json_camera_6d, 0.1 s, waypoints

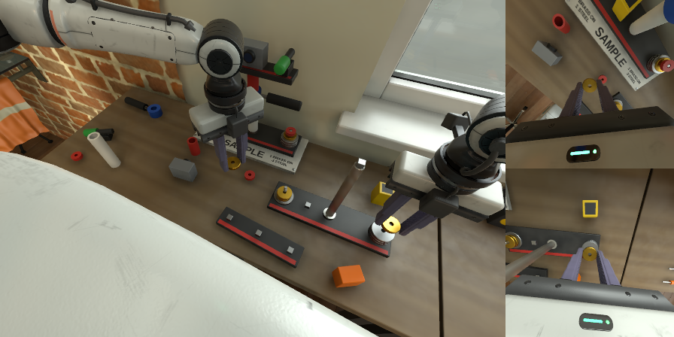R 278 108 457, 0 59 81, 88 38 -27, 35. L -46 -18 537, -1 59 81, 85 -43 32, 35. Base. Head 28 54. Camera 511, 0 -59 -81
{"right": {"position": [0.278, 0.108, 0.457], "rotation": [0.467, -0.715, 0.521, 0.884, 0.378, -0.274], "gripper": 0.035}, "left": {"position": [-0.046, -0.018, 0.537], "rotation": [-0.534, -0.689, 0.491, 0.846, -0.428, 0.319], "gripper": 0.035}, "base": [0.000, 0.000, 0.000], "head": [0.487, 0.942]}

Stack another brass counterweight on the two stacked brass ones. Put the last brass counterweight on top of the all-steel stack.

{"right": {"position": [0.279, 0.107, 0.456], "rotation": [0.469, -0.710, 0.526, 0.883, 0.382, -0.273], "gripper": 0.000}, "left": {"position": [0.052, 0.018, 0.513], "rotation": [-0.535, -0.685, 0.495, 0.845, -0.432, 0.315], "gripper": 0.000}, "base": [0.000, 0.000, 0.000], "head": [0.476, 0.942]}
